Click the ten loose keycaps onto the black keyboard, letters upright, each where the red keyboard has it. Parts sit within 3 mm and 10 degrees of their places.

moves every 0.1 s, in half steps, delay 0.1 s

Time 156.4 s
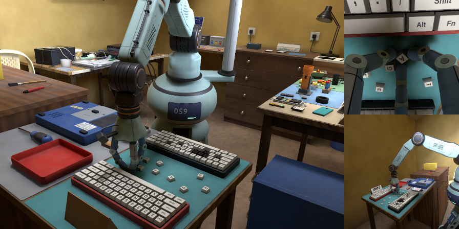C521 R473608428500600500465500594016t500485647i514508647m486508647e494489491

Rt500501499m502500499
Rt500504498i495497497m506497497
Ri494497496m507497496
Rm506497497
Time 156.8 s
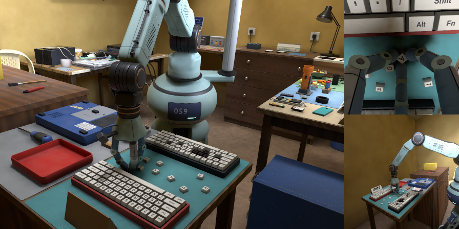C521 R473608428500600500465500594013t500486647i513507647m487507647e494489491

hold
hold
R500490500t500504498i495498498
R502478500m505497497
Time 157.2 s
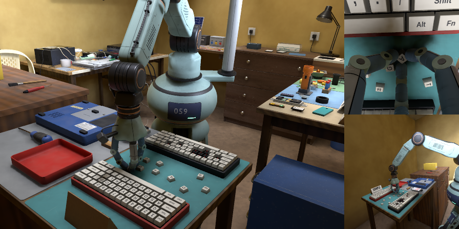C521 R473607428500600500465500594013t500486647i513507646m487507647e494488491

R507466503500492500500
R517458503498480500500
R538460505500458500500
R558468505500436500500
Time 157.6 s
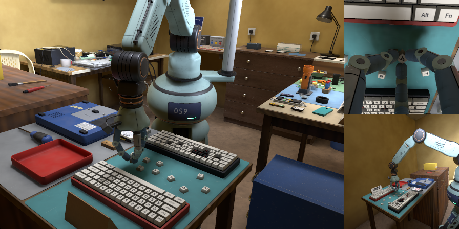C521 R478599429500600500450500586013t500487646i513507647m487507646e497482494

R571482507500422500500
R575494510500416500500
R577500510500414500500
R577500510500414500500
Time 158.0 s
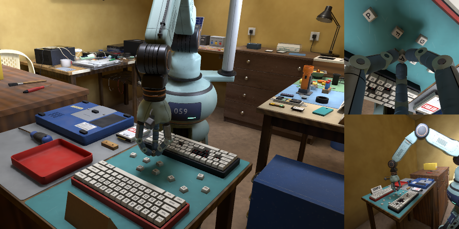C521 R494597431500600499409500541013t500487646i513507647m487507646e505477496

R577500510500414500500
R577500510502414500500
R577500510502414500500
R577500510500412498500
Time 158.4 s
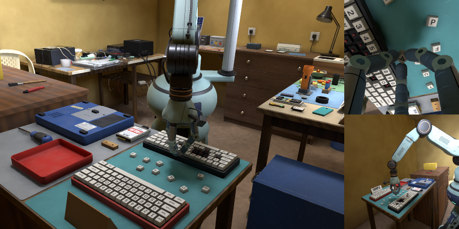C521 R511597433499600500403499476013t500487646i513507647m487507646e514475497

R577500510500414498500
R575502510500416500500
R573506509500418500500i494499498
R569508508502422498500
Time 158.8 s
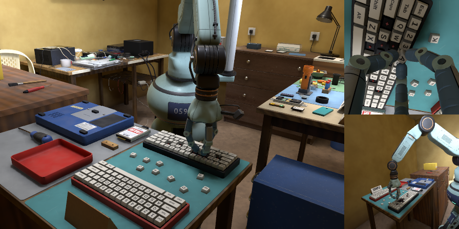C521 R528597436499600499437499423013t500487646i513507647m487507646e522474498

R552508507502442498500
R531506504500464500500
R515502503500484500500
R504500501
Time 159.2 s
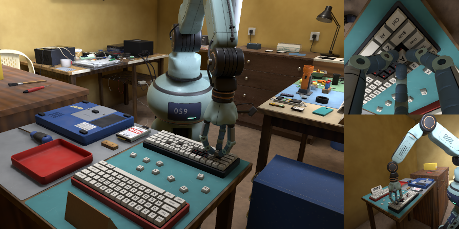C521 R536598437500600500463500407013t500487646i513508647m486507647e526475498

hold
hold
R500504500500490500500t500503499i494497497
R500510502500482500500
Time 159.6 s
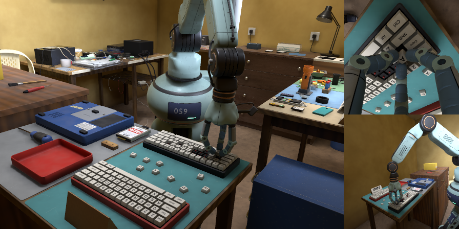C521 R536599437500600500466500406013t500487646i512508647m486507647e526475498

R500510502500488500500
R500508500t500502499i496498498m504498498
Rt500501500i499499500m501499500
Rt500499500i501501500m499501500
